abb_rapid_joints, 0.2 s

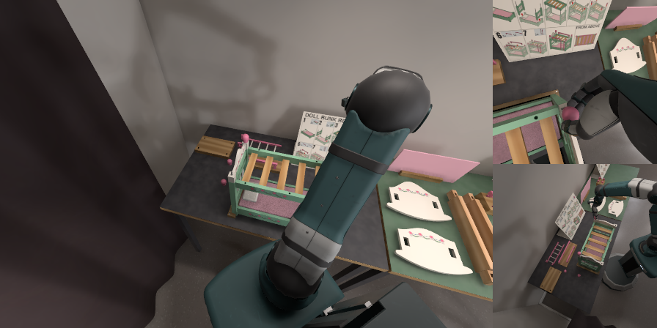R joints 61 24 98 58 37, 318 -403 337, 8 59 -80, -11 -80 -60, 23, tips 12 28 124, 21 65 125, 4 67 125. Torso joints 727. Base. Camera 10 139 895, 57 -29 -77, -45 -89 0
MoveAbsJ [61.3,23.9,97.7,57.9,36.5], vmax, fine, tool0;
g_MoveTo 23.4;
Set_thumb [12.4,27.6,124.0];
Set_index [21.2,64.5,125.0];
Set_middle [3.7,67.4,125.4];
Set_torso [727.4];
Set_base [0.0,0.0,0.0];

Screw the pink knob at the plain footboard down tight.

MoveAbsJ [61.9,23.4,98.7,58.1,44.5], vmax, fine, tool0;
g_MoveTo 8.2;
Set_thumb [16.9,49.0,117.3];
Set_index [20.3,53.2,121.4];
Set_middle [4.4,57.8,122.5];
Set_base [-0.1,0.0,0.0];
